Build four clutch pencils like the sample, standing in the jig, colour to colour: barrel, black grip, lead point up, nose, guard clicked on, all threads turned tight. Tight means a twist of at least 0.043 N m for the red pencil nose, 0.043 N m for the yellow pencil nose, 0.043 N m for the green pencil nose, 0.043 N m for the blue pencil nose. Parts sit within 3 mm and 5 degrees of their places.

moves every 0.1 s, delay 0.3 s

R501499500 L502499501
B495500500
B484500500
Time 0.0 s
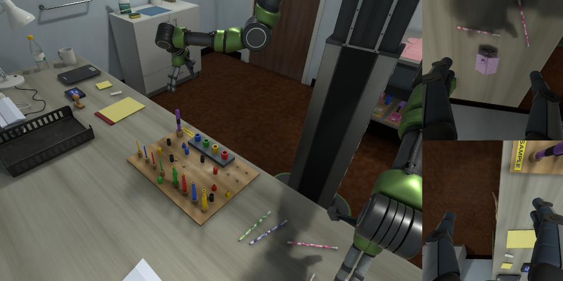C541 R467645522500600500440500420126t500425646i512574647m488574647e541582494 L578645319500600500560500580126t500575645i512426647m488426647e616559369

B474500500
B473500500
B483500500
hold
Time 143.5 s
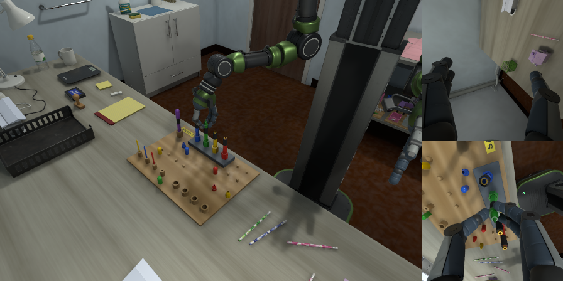C541 R494658459500600500582500557007t500487646i512510646m488513647e587595502 L593593337449551431531586541126t500575645i512426647m488426647e659596427

R501500501500499500500t500501500i500499500m500499500
Rt500499500i500501500m500501500
Rt500498500i500503500m500503500
Rt500497500i500505500m500504500
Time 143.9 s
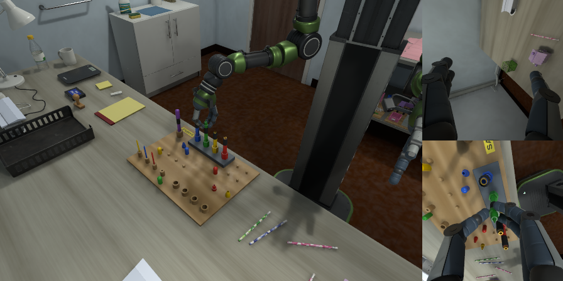C541 R494658459499600500582501557007t500487646i512510646m488513647e588595503 L593593337449551431531586541126t500575645i512426647m488426647e659596427

Rt500493499i500509500m500507499
R501499500i500510500m500505499
Rt500496499i500506500
R500497500t500499500i500502500m500501500
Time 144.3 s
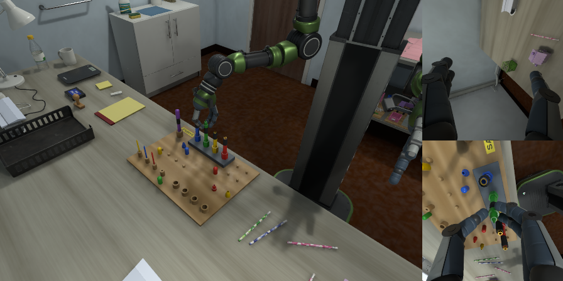C541 R494658459500600500582500558014t500484646i512513646m488516647e588595503 L593593337449551431531586541126t500575645i512426647m488426647e659596427

R500489501
R500479501m500499500
R498469500
R494465498
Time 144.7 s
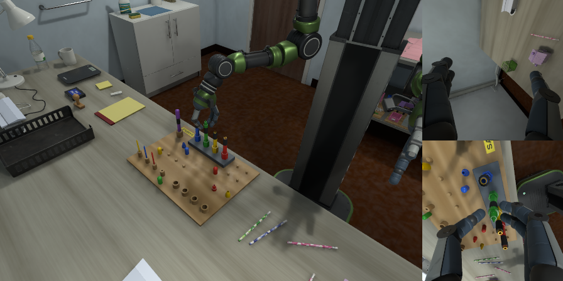C541 R494658459500600500582500558024t500479645i512520646m488520646e588595503 L593593337449551431531586541126t500575645i512426647m488426647e659596427

R480467493500497499500
R466473489500495499500t500504500i500497500m500496500
R452481484500493499500t500503499i500499500m500499500
R444489482500492500500t500506498i500496499m500496499
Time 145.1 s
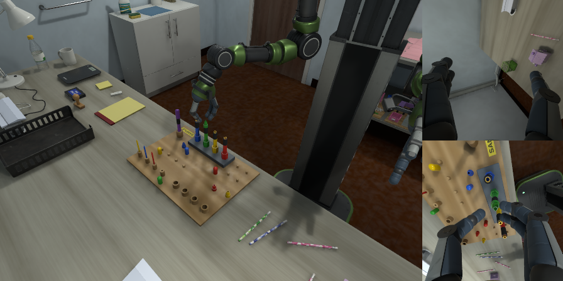C541 R493648458499600500582501558023t500479645i512520646m488519646e587595502 L593592337449551431531586541126t500575645i512426647m488426647e659596427

R440497480500492500500t500501500i500500501m500499500
R440502480500492500500t500503500i500498500m500497500
R440507480499492500500t500500501m500499500
R442511480499491501500t500501500m500499500
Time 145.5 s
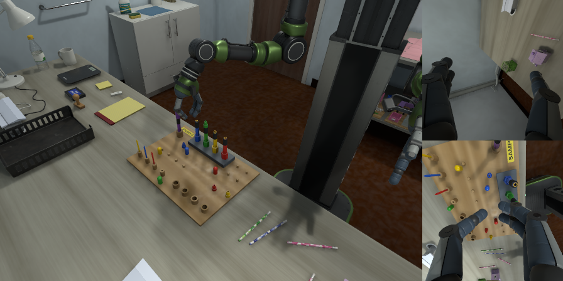C541 R477642453500600500577500564016t500483644i512517646m488517646e572596496 L593593337449551431531586541126t500575645i512426647m488426647e659596426

R443517481499492501500t500499500i500501500m500501500
R446522482500492501500t500499500i500499500m500500501
R451530484500493501500
R459535486500494501500
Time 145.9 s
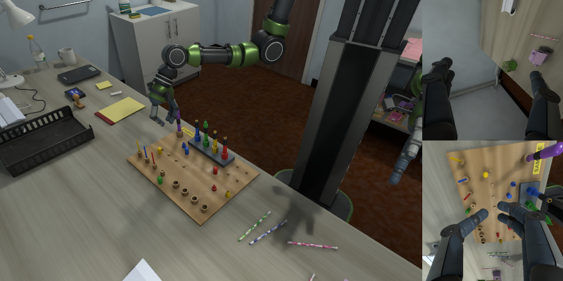C541 R456645445501600500570500571015t500484645i512516646m488515646e551593489 L593592337449551431531586541126t500575645i512426647m488426647e659596427

R473535491
R486529496499498501500
R496518499
hold
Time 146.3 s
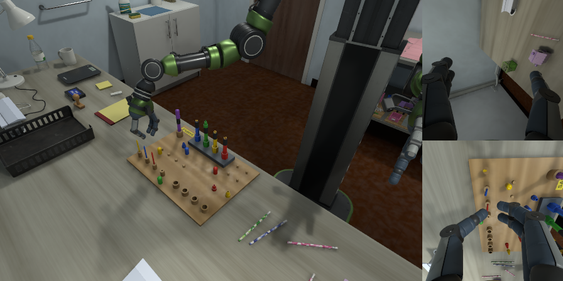C541 R439656440501600500564499577015t500483645i512516646m488516647e532585482 L592593337449551431531586541126t500575645i512426647m488426647e659596427

hold
hold
hold
hold
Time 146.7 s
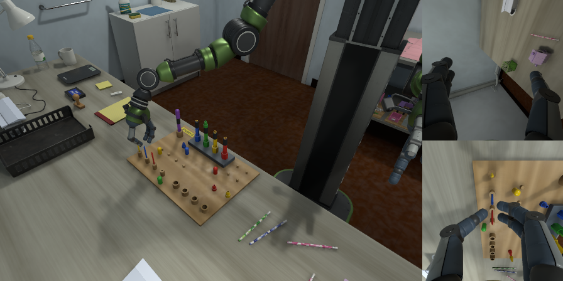C541 R437662439500600499563500578015t500483645i512516646m488515647e526581480 L593592337449551431531586541126t500575645i512426647m488426647e659596427

hold
hold
R501498500
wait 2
R501508500
R502516500501499500500
R502521500
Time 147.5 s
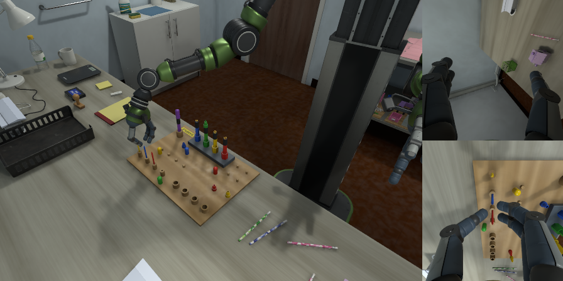C541 R437662439500600499563501578015t500483645i512516646m488515647e526581480 L593592337449551431531586541126t500575645i512426647m488426647e659596427

R501518500
R501513501
R501508501
hold
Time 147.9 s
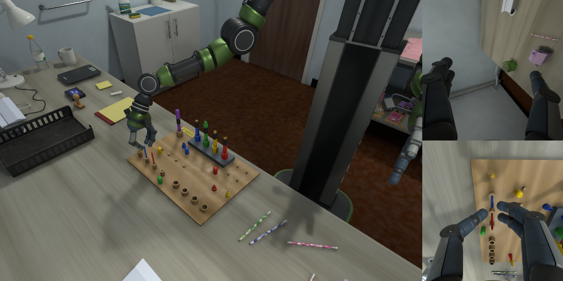C541 R437667439500600500563500578015t500483645i512516646m488515647e524579479 L593593337449551431531586541126t500575645i512426647m488426647e659596427

hold
hold
Rt500503500i500497500m500495499
Ri500496500m500494499
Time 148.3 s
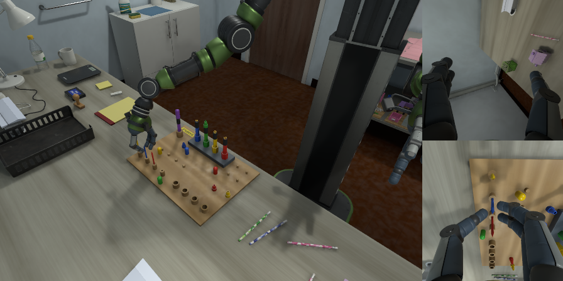C541 R436670439500600500563500578015t500483645i512516646m488515647e521578478 L593592337449551431531586541126t500575645i512426647m488426647e659596427

Rt500504501m500494500
Rt500504500i500496500m500495500
Rt500504500i500496500m500495500
Rt500505500i500496500m500495500
Rt500504500i500496500m500496500
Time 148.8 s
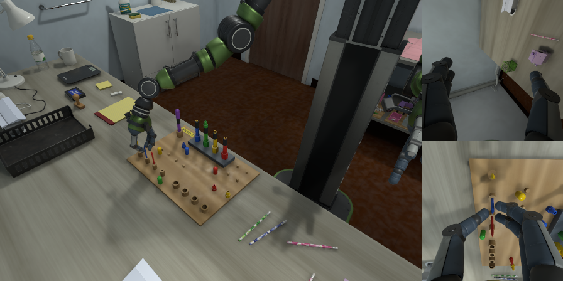C541 R436670439500600500563500578007t500486645i512512646m488510647e521578478 L593593337449551431531586541126t500575645i512426647m488426647e659596427

Rt500504500i500496500
Rt500501500i500499500
Rt500503499i500498499m500498499
hold
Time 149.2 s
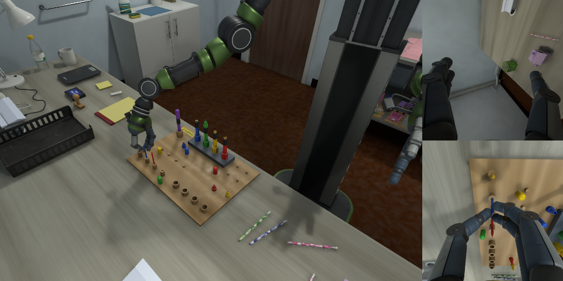C541 R436670439500600500563500578000t500491646i512508647m488505647e521578478 L593592337449551431531586541126t500575645i512426647m488426647e659596427

R502496501t500504499i500496499m500497499
R502492501
R501485501t500503499
R501478500i500496498
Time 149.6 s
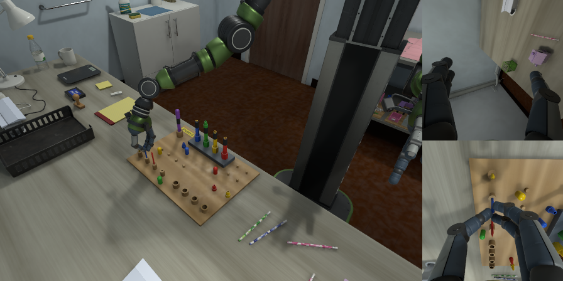C541 R436670439500600500563500578000t500492645i512508647m488504646e521578478 L593592337449551431531586541126t500575645i512426647m488426647e659596427

R501475500
R502476500
R501483500
R501491500
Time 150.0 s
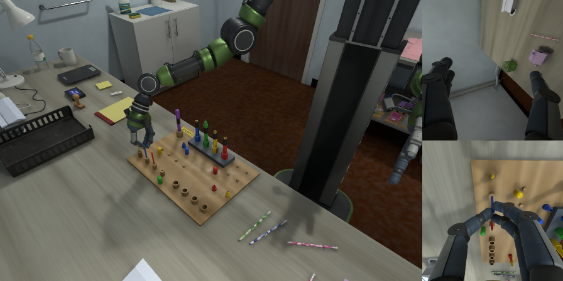C541 R437665439500600500563500578000t500493646i512508647m488503646e524579479 L593592337449551431531586541126t500575645i512426647m488426647e659596427

hold
hold
R504489502
R510479506
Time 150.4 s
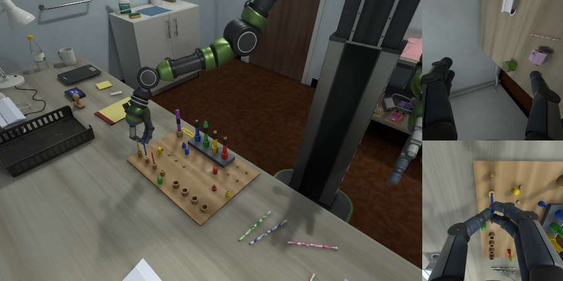C541 R437660439500600500562500578000t500493646i512508647m488503646e526581480 L593593337449551431531586541126t500575645i512426647m488426647e659596427

R523468513
R535464519
R546464525
R551466528501501499500
R554471530
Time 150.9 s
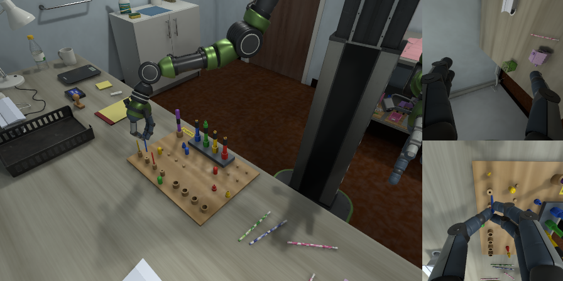C541 R439655440500600500562500578000t500493646i512508647m488503646e531584482 L592593337449551431531586541126t500575645i512426647m488426647e659596427

R555474530
R556478531501500499500
R557481531502500499500
R556485532
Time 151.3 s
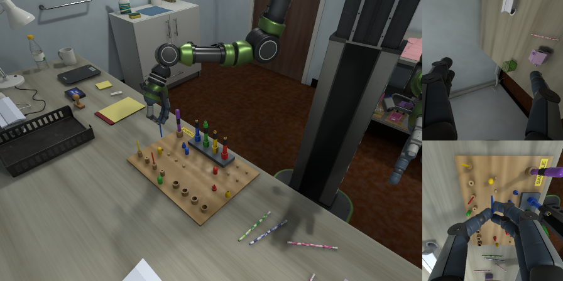C541 R455643449500600500563500578000t500493646i512508647m488503646e548592489 L593592337449551431531586541126t500575645i512426647m488426647e659596427

R553490530
R543497524
R530504516
R516505509
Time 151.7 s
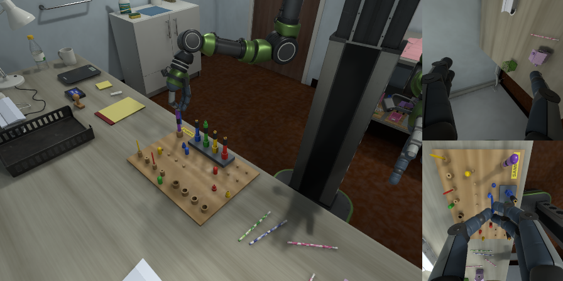C541 R474637460500600502563498578000t500493646i512508647m488503646e567595495 L593593337449551431531586541126t500575645i512426647m488426647e659596427

hold
hold
R501500501
hold
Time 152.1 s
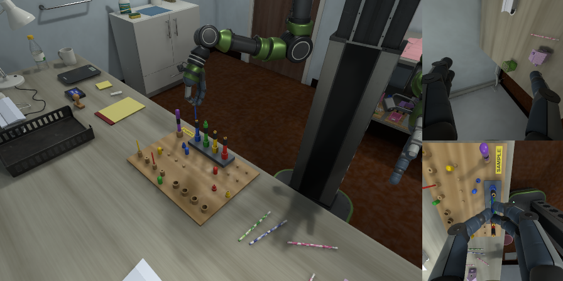C541 R486637466500600502563498578000t500493646i512508647m488503646e579596498 L593592337449551431531586541126t500575645i512426647m488426647e659596427

hold
hold
R501502501501500500500
R501505501
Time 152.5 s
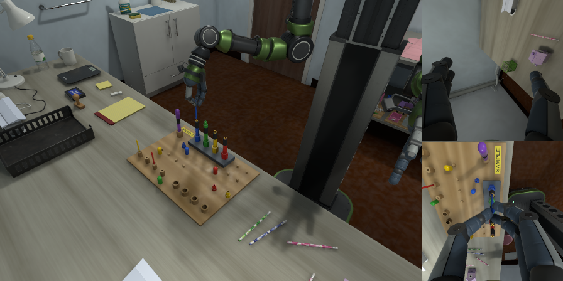C541 R486637467501600502563498578000t500493646i512508647m488503646e579596498 L593593337449551431531586541126t500575645i512426647m488426647e659596427

hold
hold
hold
hold
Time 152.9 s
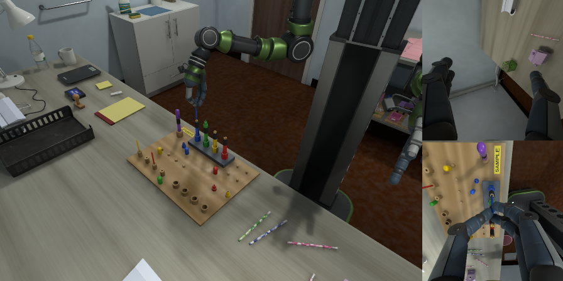C541 R486638467501600503563497578000t500493646i512508647m488503646e579596498 L593593337449551431531586541126t500575645i512426647m488426647e659596427

R501501500
hold
R501503500
hold
R501502501
hold
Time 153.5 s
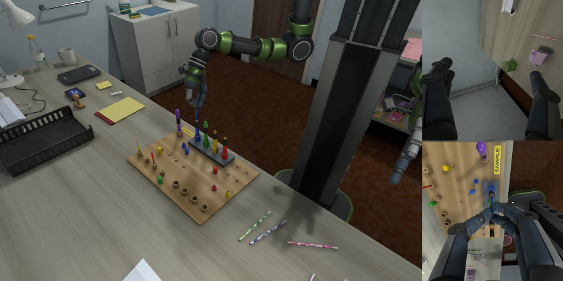C541 R486639467501600503563497578000t500493646i512508647m488503646e579596498 L593592337449551431531586541126t500575645i512426647m488426647e659596427

hold
hold
R501502500
R501505500500499499500
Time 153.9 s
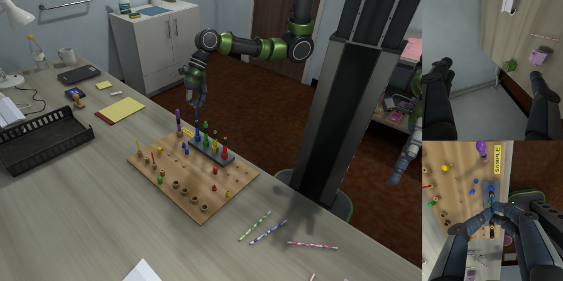C541 R486640467501600503563497578000t500493646i512508647m488503646e580596498 L593593337449551431531586541126t500575645i512426647m488426647e659596427

R501511500
R501516501
R501521501
R501523501
R501523501
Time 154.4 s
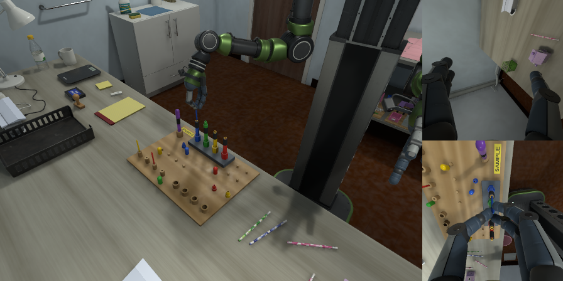C541 R486641467502600503563496578000t500493646i512508647m488503646e579596498 L593593337449551431531586541126t500575645i512426647m488426647e659596427

R501521501
R501517501
R501512500
hold
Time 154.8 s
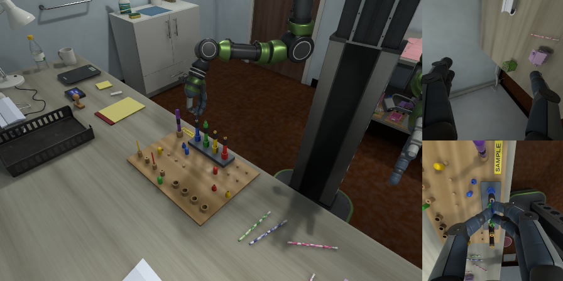C541 R486649467502600503562496578000t500493646i512508647m488503646e580596498 L593593337449551431531586541126t500575645i512426647m488426647e659596427

hold
hold
Rt500502499i500497499
R501499501500499500500t500501500i500499500m500499500
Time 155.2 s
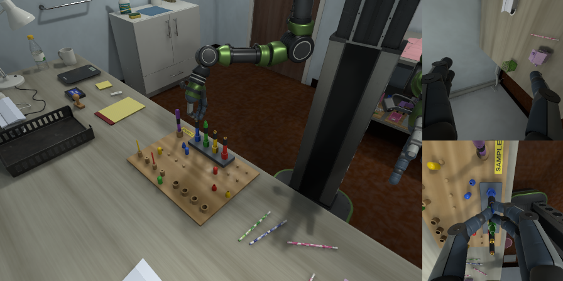C541 R486654467502600503562496578000t500493646i512508647m488503646e580596498 L593593337449551431531586541126t500575645i512426647m488426647e659596427

Rt500499500i500501500m500501500
Rt500498500i500502500m500503500
Rt500496500i500503500m500504500
Rt500495500i500504500m500505500
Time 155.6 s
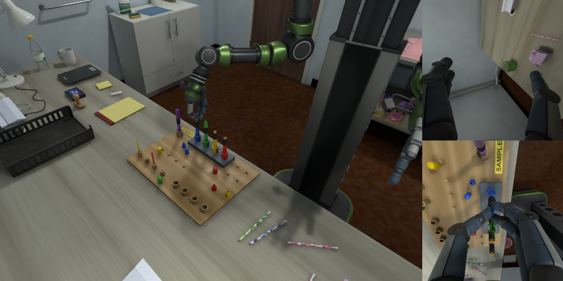C541 R486654467502600503562496578000t500492646i512508647m488503646e580596498 L593593337449551431531586541126t500575645i512426647m488426647e659596427

Rt500492500i500508500m500511500
Ri500505500
hold
hold
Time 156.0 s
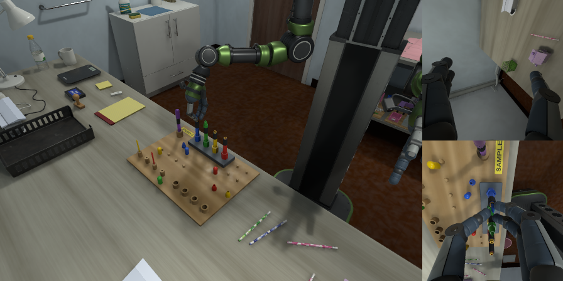C541 R486654467502600503562496579005t500488646i512512647m488507646e580596498 L593593337449551431531586541126t500575645i512426647m488426647e659596427

hold
R501490501
R501480501
R499472500
R496473499500501500500
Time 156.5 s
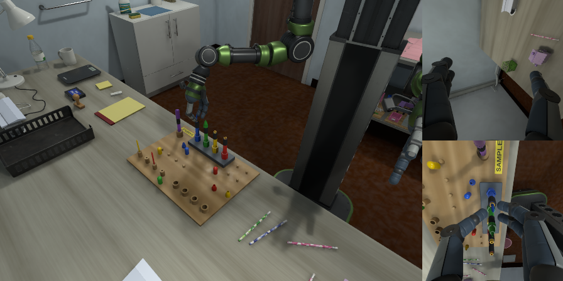C541 R486654467502600503562496579016t500482646i512516647m488516646e580596498 L593593337449551431531586541126t500575645i512426647m488426647e659596427

R485479495500503501500
R473488491499505501500t500501500
R458497486499507501500
R448504484499508500500
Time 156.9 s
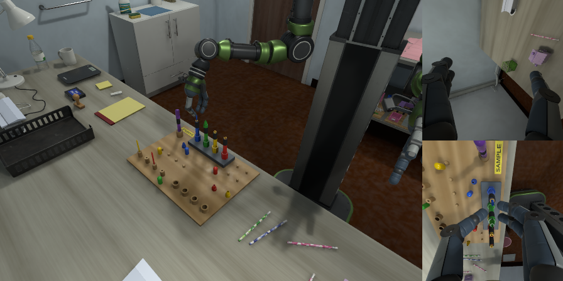C541 R486647467502600503562496578016t500482646i512516647m488516646e579596498 L593592337449551431531586541126t500575645i512426647m488426647e659596427

R442509482499509501500
R441511481499509501500
R442513481499509501500
R443515481499509501500
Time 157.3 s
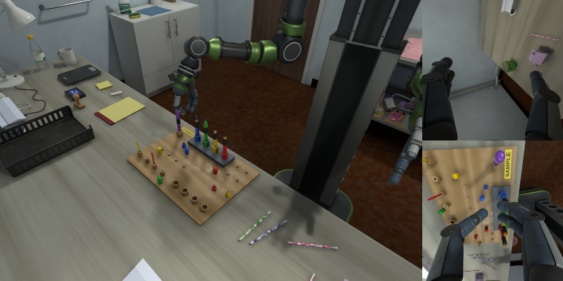C541 R474644463501600503567497574015t500483646i512516647m488516646e568596495 L593593337449551431531586541126t500575645i512426647m488426647e659596427

R444517482499510502500
R444519482499509502500
R446521483499509502500
R450522484499508502500
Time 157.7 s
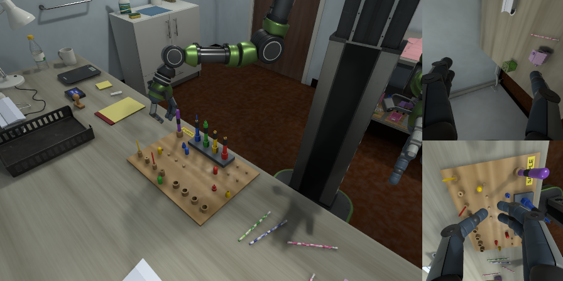C541 R453649456502600501575498566015t500483646i512516647m488516646e549592490 L593592337449551431531586541126t500575645i512426647m488426647e659596427

R462521488499506502500
R476518492499504502500
R489512496
R497505499
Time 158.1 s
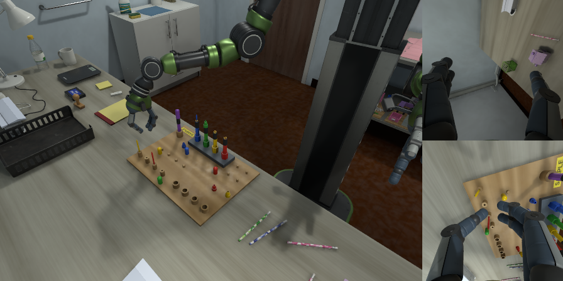C541 R434657450501600500582499558015t500483646i512516647m488516646e529584484 L593592337449551431531586541126t500575645i512426647m488426647e659596427

hold
hold
hold
R501508500500501500500
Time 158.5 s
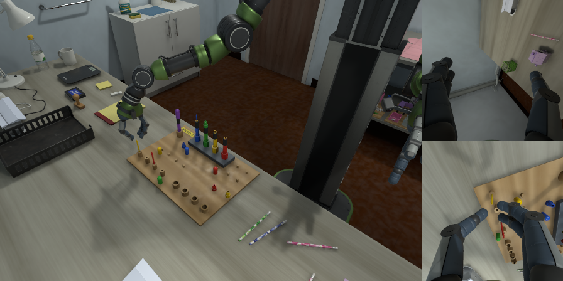C541 R427662447500600500584500555015t500483646i512516647m488516646e521578481 L592592337449551431531586541126t500575645i512426647m488426647e659596427

R501517500
R501522500
R501520500
R502513500500500500500
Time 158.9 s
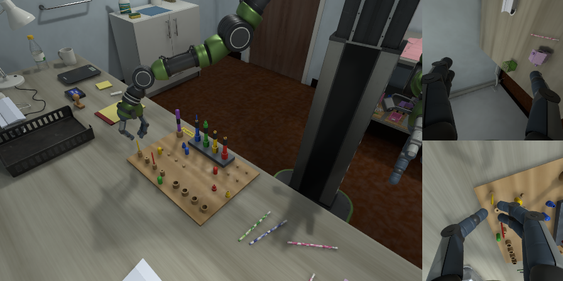C541 R427662447499600500584501555015t500483646i512516647m488516646e520578481 L593592337449551431531586541126t500575645i512426647m488426647e659596427

R502507500
R502503500
hold
hold
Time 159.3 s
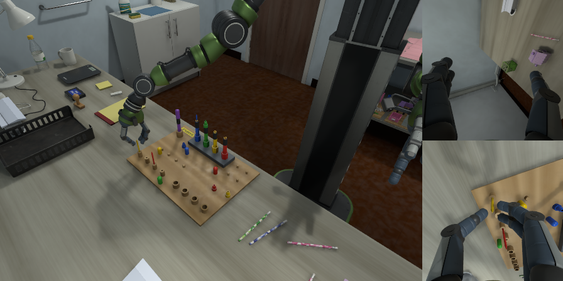C541 R427670447500600500584500554015t500483646i512516647m488516646e515573479 L592592337449551431531586541126t500575645i512426647m488426647e659596427

Rt500505500i500495500m500497501
Rt500506500i500494500m500496501
Rt500506499m500495500
Rt500506500i500494500m500494500
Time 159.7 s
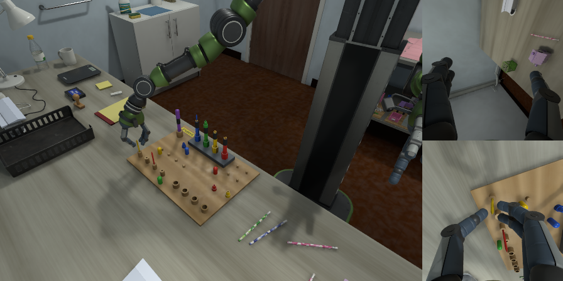C541 R427671447500600500584500554015t500483646i512516647m488516646e514572479 L593592337449551431531586541126t500575645i512426647m488426647e659596427

Rt500506500i500494500m500494500
Ri500494500m500494500
Rt500501499i500498499m500498499
Rt500503498i500496498m500498499
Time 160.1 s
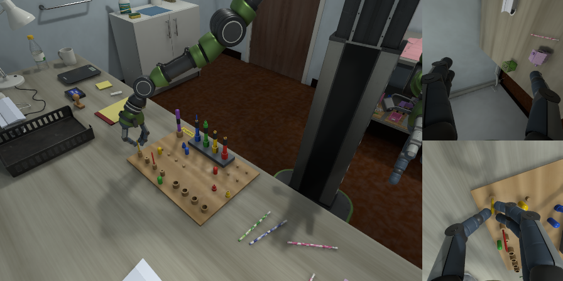C541 R427671447500600500584500554003t500490645i512510647m488511647e514572479 L593592337449551431531586541126t500575645i512426647m488426647e659596427

R502498501
R502495501t500505498i500494498m500498499
R502492501
R501485500
